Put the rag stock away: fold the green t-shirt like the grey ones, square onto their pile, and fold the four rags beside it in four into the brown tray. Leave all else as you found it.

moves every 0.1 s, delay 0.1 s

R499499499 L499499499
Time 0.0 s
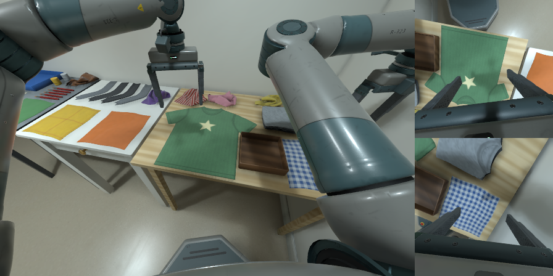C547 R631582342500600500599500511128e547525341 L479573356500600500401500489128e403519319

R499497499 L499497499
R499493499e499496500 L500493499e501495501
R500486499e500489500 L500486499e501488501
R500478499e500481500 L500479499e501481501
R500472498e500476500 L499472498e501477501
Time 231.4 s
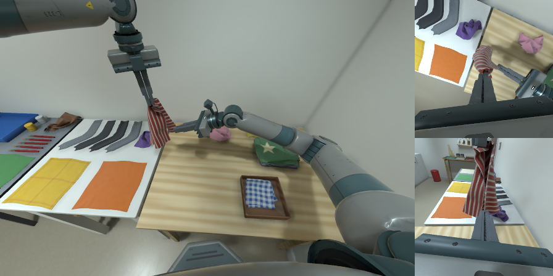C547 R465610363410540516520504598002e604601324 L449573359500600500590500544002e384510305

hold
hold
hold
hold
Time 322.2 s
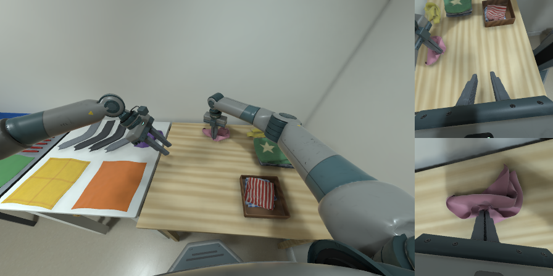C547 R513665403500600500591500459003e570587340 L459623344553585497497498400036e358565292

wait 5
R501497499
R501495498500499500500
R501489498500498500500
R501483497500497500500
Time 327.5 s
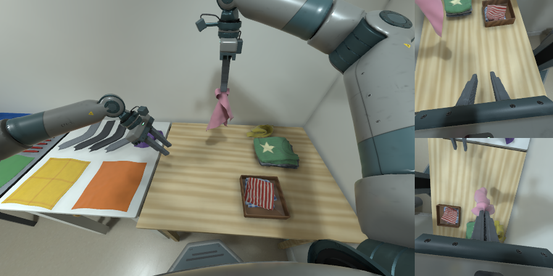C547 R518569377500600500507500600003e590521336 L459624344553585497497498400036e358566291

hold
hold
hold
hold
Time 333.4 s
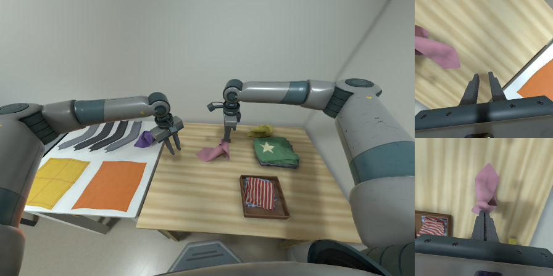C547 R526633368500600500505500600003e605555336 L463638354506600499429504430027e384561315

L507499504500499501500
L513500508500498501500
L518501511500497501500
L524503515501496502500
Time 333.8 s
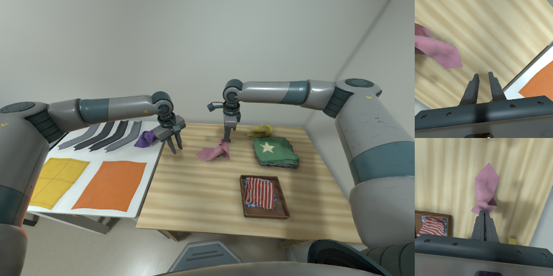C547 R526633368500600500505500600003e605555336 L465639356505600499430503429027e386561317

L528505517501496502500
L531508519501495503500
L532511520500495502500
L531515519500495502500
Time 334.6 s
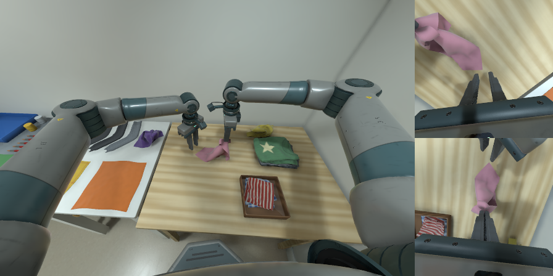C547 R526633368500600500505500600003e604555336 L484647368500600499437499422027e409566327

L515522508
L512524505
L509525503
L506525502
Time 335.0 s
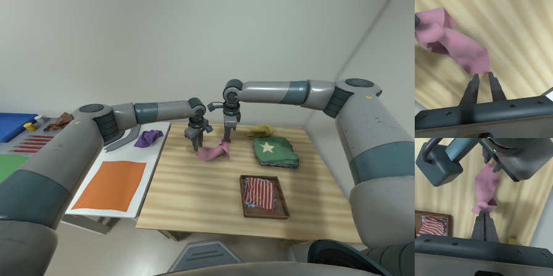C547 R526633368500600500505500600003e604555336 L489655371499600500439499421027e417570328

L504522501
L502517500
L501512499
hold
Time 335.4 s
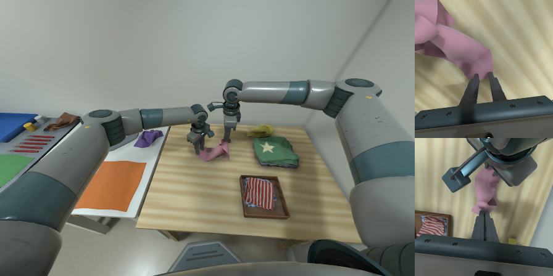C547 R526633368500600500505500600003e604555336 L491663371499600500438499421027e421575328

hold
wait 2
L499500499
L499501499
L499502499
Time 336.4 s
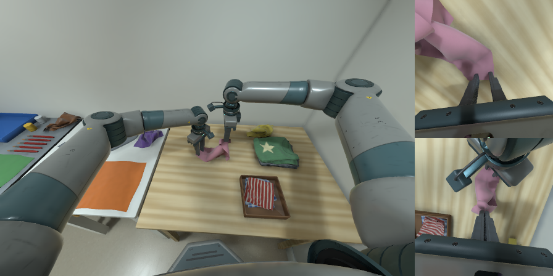C547 R526633368500600500505500600003e604555336 L491665372499600500438500421027e421577328

L499502498
L499503498
L499503499
hold
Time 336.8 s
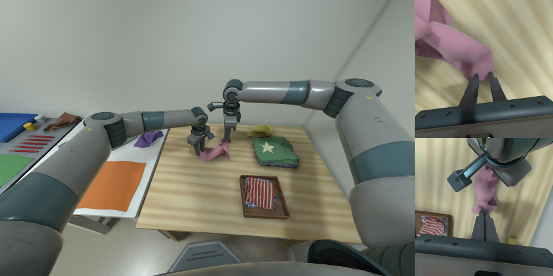C547 R526633368500600500505500600003e604555336 L491666372499600500438500421027e421577328

hold
hold
L499503499500500500494
L499502499
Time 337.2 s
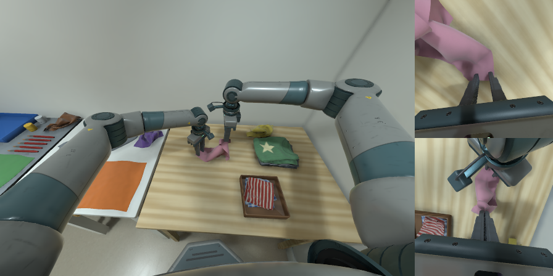C547 R526633368500600500505500600003e604555336 L491666372499600500438500421027e421578328

L499502498500500500494
hold
L499502498500500500494
hold
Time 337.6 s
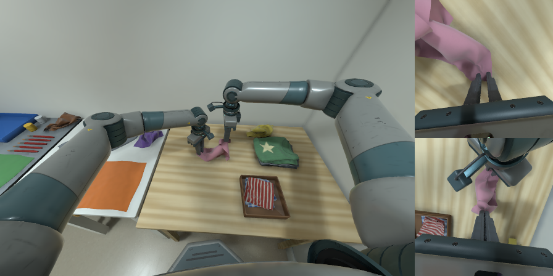C547 R526633368500600500505500600003e604555336 L491666372500600500438500421016e421578328

L499501499500500500497
hold
L499502499500500500497
hold
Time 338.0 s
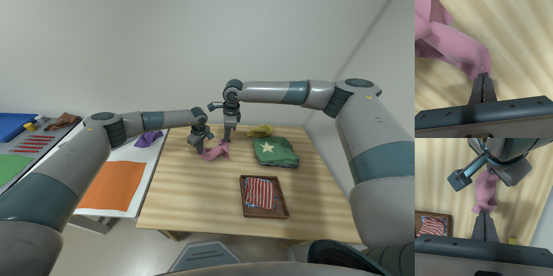C547 R526633368500600500505500600003e604555336 L491666372500600500438500421004e421577328

hold
hold
L499501498
L499502498500500500504
hold
hold
L499501498
hold
L499502498
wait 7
R499498499500500500533 L498499498
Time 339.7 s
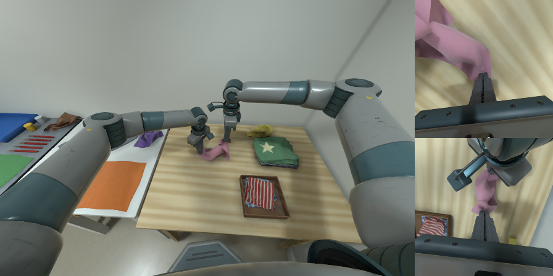C547 R526633368500600500505500600003e604555336 L491666372500600501438500421002e421578328

R499497499500500501500 L497495498499499500500
R499496499500500502500 L494488498
R500494498501500503500 L493481498500498500500
R500492498501501504500 L491473497500497500500
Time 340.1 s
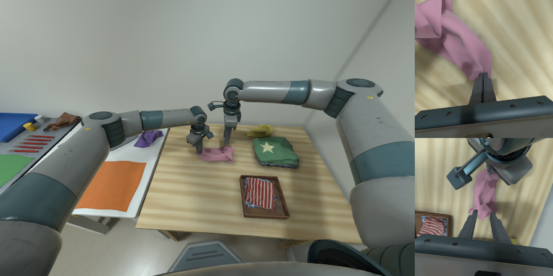C547 R526632368498600500505500600036e605555335 L490664371500600500439500421002e420577327

R500491498501501504500 L489467496500496500500
R499490498500501505500e509496496 L486463496499495500500
R499490498500500506500 L485461495499495500500
R499491498500500507500 L484460496499494500500
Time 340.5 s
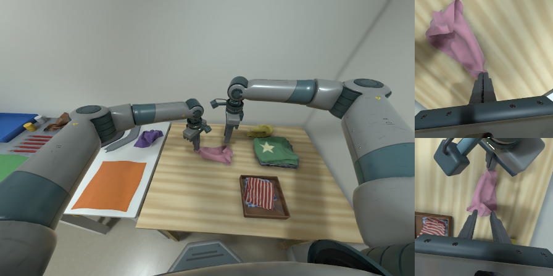C547 R526629367493600501506500600036e608554334 L486653371500600500443500418002e415571328

R499492497500500507500 L484459495499494500500
R499493497500500507500 L483460495500493501500
R498493498501500506500 L483460494500493500500
R496494497501500506500 L482460493500493500500
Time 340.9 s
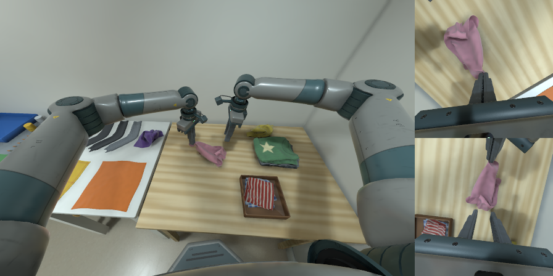C547 R526627367485599501506500600036e613554332 L481639369500600500449500414002e409563327

R494493497501500507500 L481461493499493500500
R492494496500499507500 L480461493499492500500
R492494496500499507500 L481461493500492500500
R491495496500499507500 L480461492500491500500
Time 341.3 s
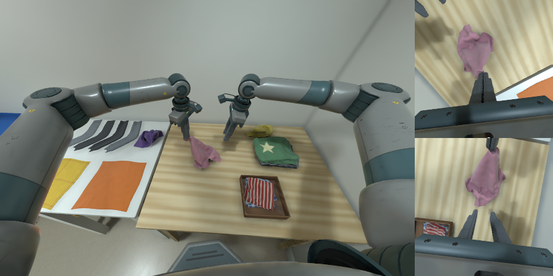C547 R524625366477597502506500600036e616555330 L475626368500600500457500410002e402556325

R490495496501500508500 L480461492500491500500
R489496496501500508500 L480461492499491500500
R489497495501499508500 L481461492499491501500
R489497495501499507500 L482461492499491501500
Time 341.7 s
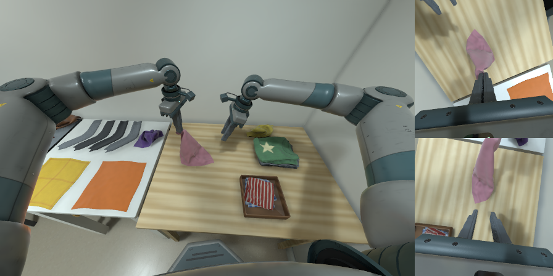C547 R521624365469595502505499600036e619557328 L468613365500600500467500406002e396549322

R489498495501499507500 L483461492500492500500
R488498495501500507500 L483461492500492500500
R488499494500500508500 L483460492500492500500
R487499493500500508500 L483459493500491500500
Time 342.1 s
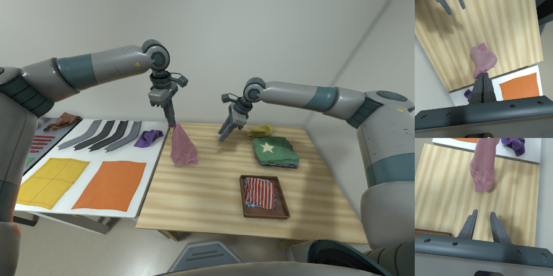C547 R517623364461592503505499600036e621559327 L463600363500600500476500403002e391542319

R486499493501499508500 L484460493500492500500e492475491
R485499492501499508500 L484460492500492500500e493476491
R484499492501499508500 L485460492500492500500
R484499492501500508500 L485461492499492500500
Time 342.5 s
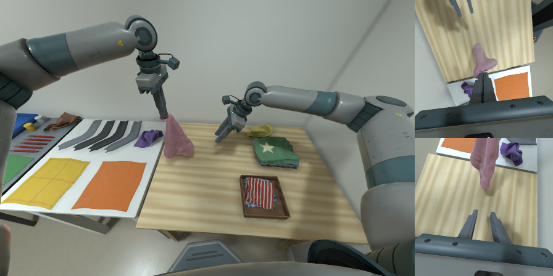C547 R512623362452588503504499600036e622562325 L457587361500600500486500401002e387533315

R484499492501500507500 L486463493500492500500
R486499493501500506500 L488468494500493500500e497476491
R488499494500499505500 L491473494500494500500e498473490
R491499495500499504500 L493480495e500478493
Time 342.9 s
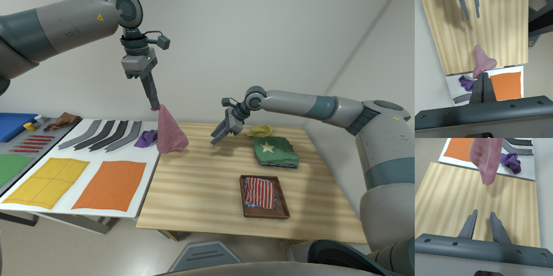C547 R507623360446584504504498600036e623566325 L453575359500600500495500400002e385526312

R494499497 L496486496500498500500
R497499498 L497492498
L499496499500499500500
hold
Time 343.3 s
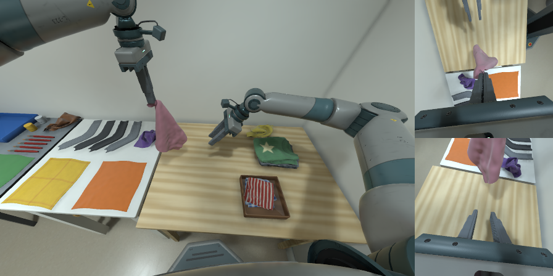C547 R505624359443582503503498600036e622567325 L451570358500600499497500400002e384521310

hold
hold
hold
hold
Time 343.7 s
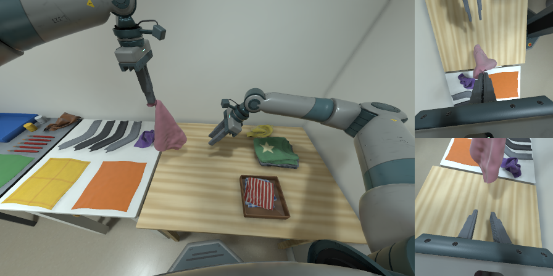C547 R505624359443582503503498600036e622567325 L451570358500600499498499400002e384520309

hold
hold
hold
hold
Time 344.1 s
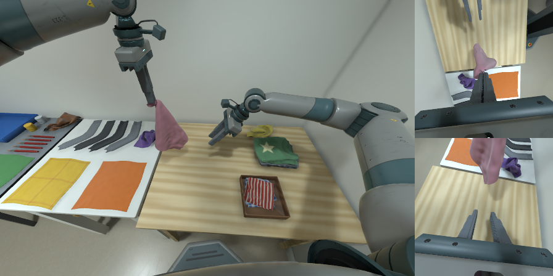C547 R505624359443582503503498600036e622567325 L451570358500600499498499400002e384520309

hold
hold
hold
hold
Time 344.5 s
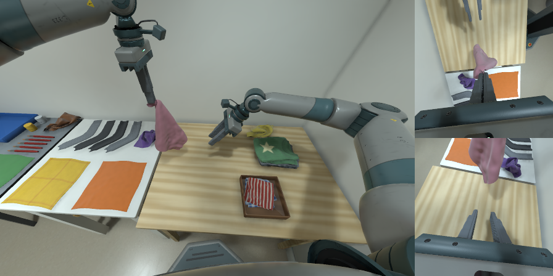C547 R505624359443582503503498600036e622567325 L451570358500600499498499400002e384520310

hold
hold
hold
R499499498501501501500 L499499499500498500500
L499499499500496500500
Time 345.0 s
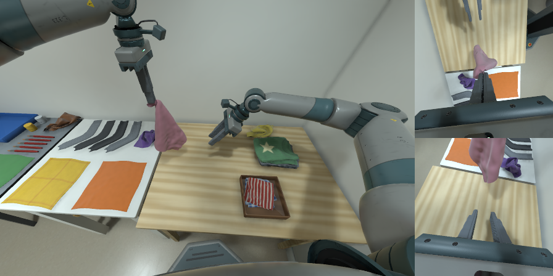C547 R505624359443582503503498600036e622567325 L451570358500600499498499400002e384520310

R498499498500502501500 L500499500500492500500
R497498498500502501500 L500499500500489500500
R495498498500503501500 L501499502500485500500
R494498498501504501500 L500499502500482500500
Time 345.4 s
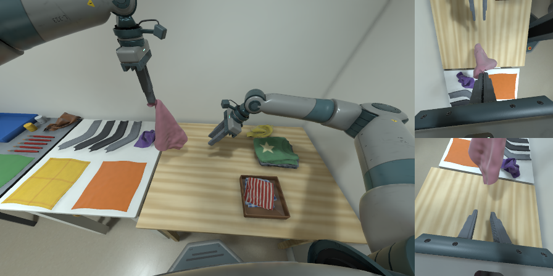C547 R505623359442581505505498600036e623567324 L451570359500600499507499400002e384520310

R494498497501504501500 L500499503500479501500
R494498497501505501500 L500499503501477501500
R493497497501505502500 L501499503501476500500
R493497497501505502500 L501499504501476500500
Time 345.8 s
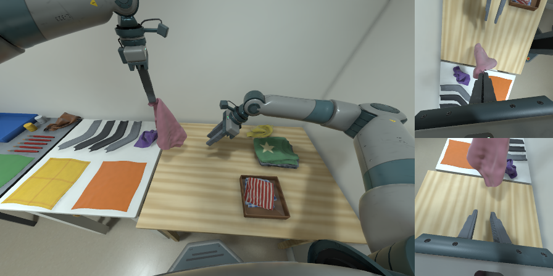C547 R503623358442581509511497599036e623568324 L452570360500600499531499405002e385519310

R493497497501505502500 L500499504500476500500
R493497497501505502500e497500502 L500499504500476500500
R493498498501505502500e498500502 L500499503500476500500e505494501
R493497497501505502500 L501499503501476500500
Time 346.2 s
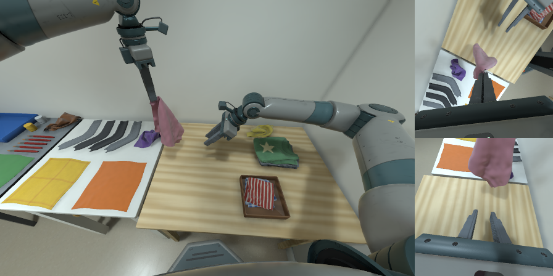C547 R500622358440579513517496599036e622568325 L452570362500600499557499418002e386518310

R493497497501505502500 L501498503501476500500
R493497497501505502500 L501499503500476500500
R493498497501505502500 L501498504500476500500
R493498497501505503500 L500499504500476500500
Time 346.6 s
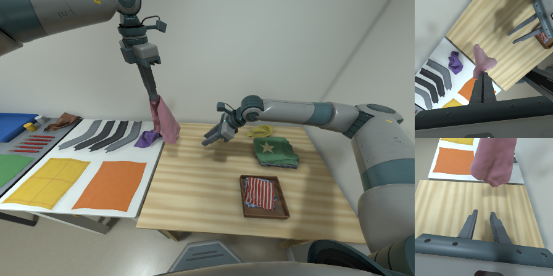C547 R498622357440578517523496597036e622569325 L452570364500600499578500437002e387516310

R493498497501505503500 L500499504501476500500
R493497497501504503500 L500499503501476500500
R493497497501504502500 L501499503500476500500
R494497497501504502500 L501499503500476500500
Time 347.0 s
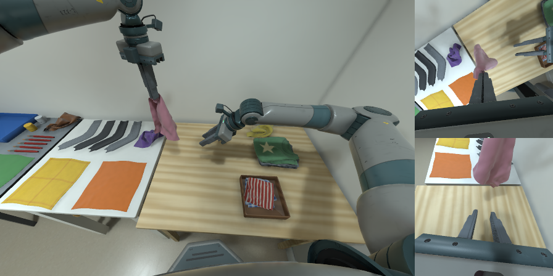C547 R496621357438575522528496596036e621571325 L452570365500600500592500462002e388514310

R494498497500505502500 L501499504500476500500
R494498497500505503500 L501499504500476500500
R493497497501505503500 L501499503500476500500
R493497497501505503500 L500499503500476500500e507494501
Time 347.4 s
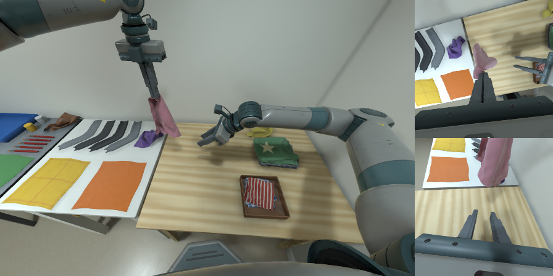C547 R494621356437574525534496594036e620573325 L453570367500600499599500489002e390513310

R493497497501505503500 L500499503501476500500
R493498497501504503500 L500498503501476500500
R493498497501504503500 L501499503501476500500
R493498497501504503500 L501499504500476500500
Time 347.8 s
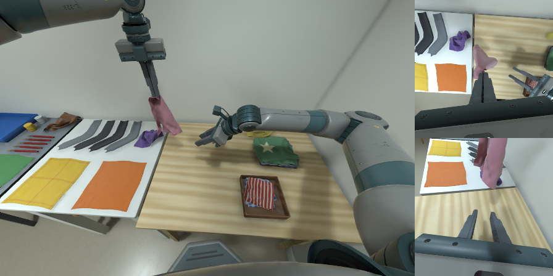C547 R492620356436571530539496592036e619575326 L453570368500600500598500518002e391511310

R493497497500505503500 L500499504500476500500
R494497498500505503500 L500499504500476500500
R494497498501505503500 L500499503500476500500
R494498497501504503500 L501499503500476500500
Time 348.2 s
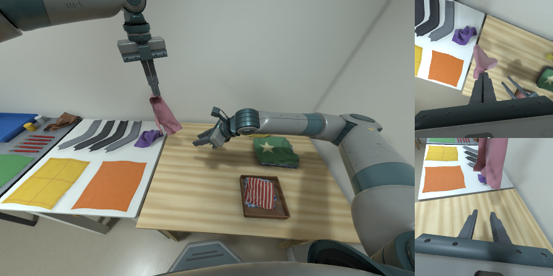C547 R489619355436569533544498590036e617578326 L453570370500600500589500545002e393509310

R493498497501504503500 L501498503500476500500
R493497497501504503500 L501499503500476500500
R493498497500504503500 L500499503500477500500
R494498497500504503500 L500499503500478500500
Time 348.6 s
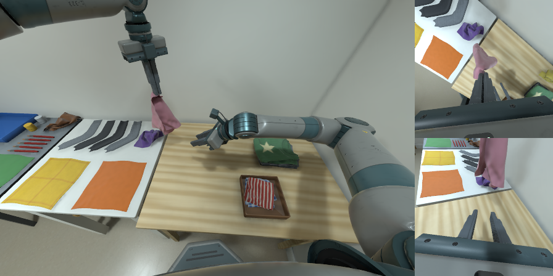C547 R487619354435566537548498588036e615581326 L454570372501600499573500568002e394508310

R495498498501503502500 L500498503500481500500
R496498498501503502500 L500499502501485501500
R497498498 L500499501501489501500
R497499498500502501500e497500502 L501499500501492500500
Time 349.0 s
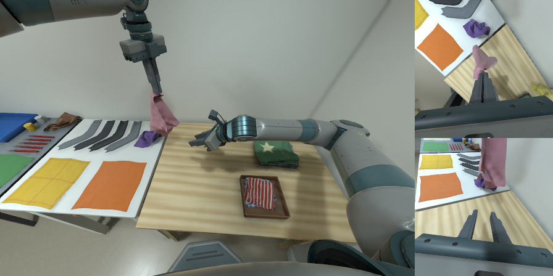C547 R486619354435564540552499586036e614584326 L454570373500600500557500582002e396507310

Re498498502
L500499499500498500500
hold
hold
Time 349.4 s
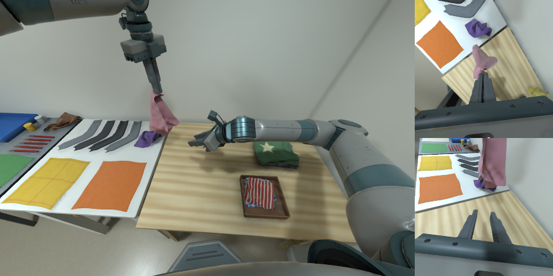C547 R485619354435564541553500585036e613584326 L454570373500600500552500585002e396507310

hold
hold
hold
hold
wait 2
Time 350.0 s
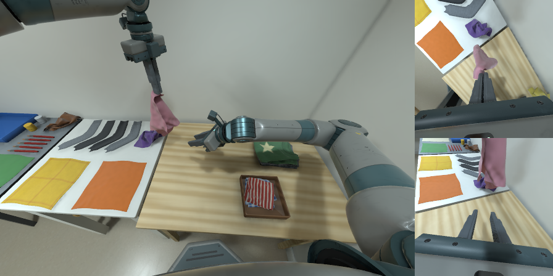C547 R485619354435564541553500585036e613584327 L454570373500600500552500585002e396507310

hold
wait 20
R499498498501501502494
R497496498502502504500
R495494498504503508497
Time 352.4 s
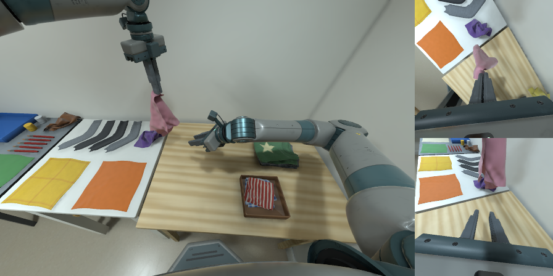C547 R485618354434563541553500585030e613585326 L454570373500600500552500585002e396507310

R492492498506505511500
R488490498508506514500
R485488498510507517500
R483487498511507519500
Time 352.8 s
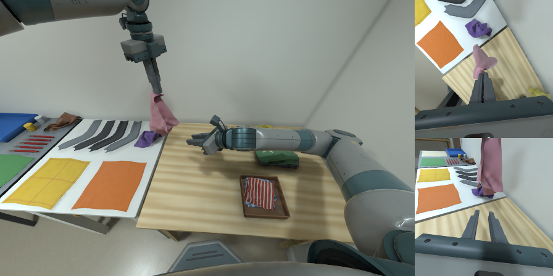C547 R482616354430551549558501582026e613593323 L454570373500600500552500585002e396507310

R482487498511507520500
R481488498510506519500
R480489499508505517500
R480491499507504514500
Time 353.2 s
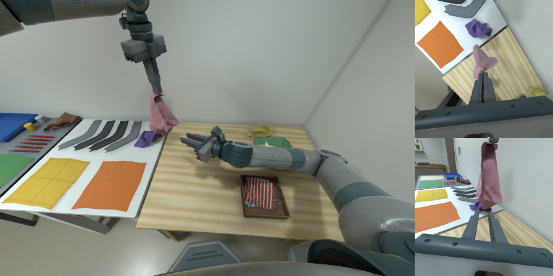C547 R476612353425529559563505577026e609610315 L454570373500600500552500585002e396507310

R479492500506503511500
R479495500504502508500e478523492
R480496501503501505500
R481498505
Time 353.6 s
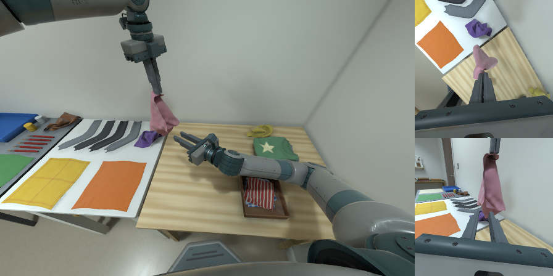C547 R469610354424516563565509576026e602622310 L454570373500600500552500585002e396507310

R482499509
R484499511
R487499511
R490499509
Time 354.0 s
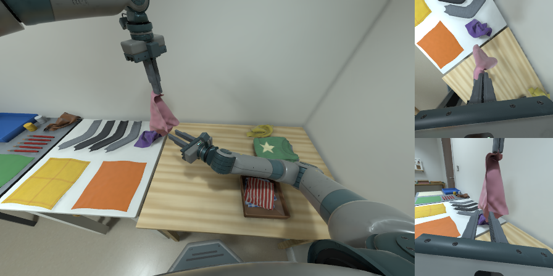C547 R463610357424514563565509576026e596624311 L454570373500600500552500585002e396507310

R494500506
hold
R499500501
hold
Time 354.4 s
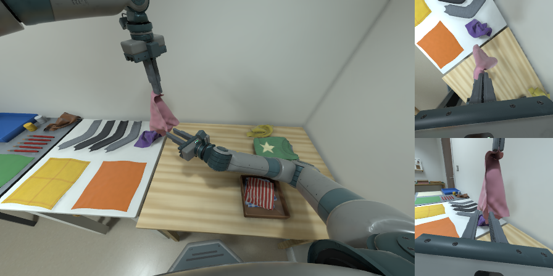C547 R461610359424514563565509576026e593624313 L454570373500600500552500585002e396507310

R500499499
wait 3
R500499500
R498499501
R496500502
R495500503
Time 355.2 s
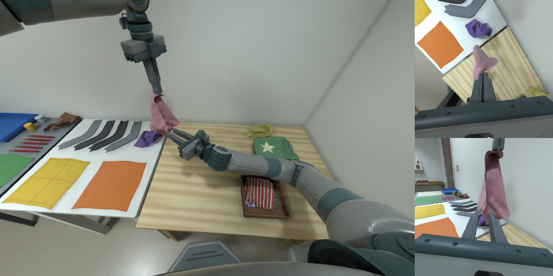C547 R460610360424514563565509576026e593624313 L454570373500600500552500585002e396507310

R493501505
R492501506
R490502507
R490501507500500501500
